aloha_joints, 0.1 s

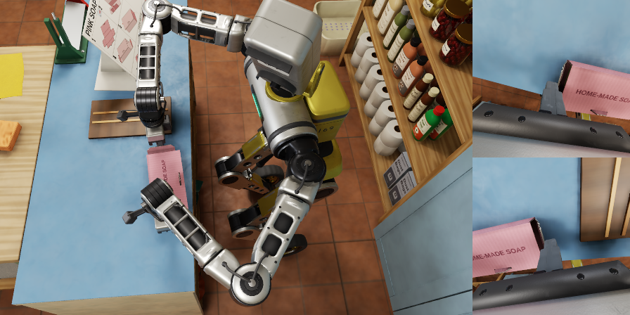R joints 96 28 -94 108 -85 85 -97, 392 -59 70, 0 4 -100, -6 -100 -4, 0. L joints 85 51 -81 113 91 -94 58, 407 193 71, -1 -4 -100, -6 -100 4, 0. Torso joints 309. Base. Camera 340 567 1121, -14 -44 -89, -97 24 3
[1.492, 0.898, -1.419, 1.965, 1.586, -1.637, 1.008, 0.00, 1.684, 0.497, -1.647, 1.893, -1.478, 1.479, -1.697, 0.00, 0.309, 0.000, 0.000, 0.000]

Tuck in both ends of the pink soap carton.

[1.418, 1.039, -1.363, 1.949, 1.668, -1.513, 0.846, 0.00, 1.623, 0.674, -1.608, 1.988, -1.499, 1.354, -1.779, 0.00, 0.309, 0.000, 0.000, 0.000]
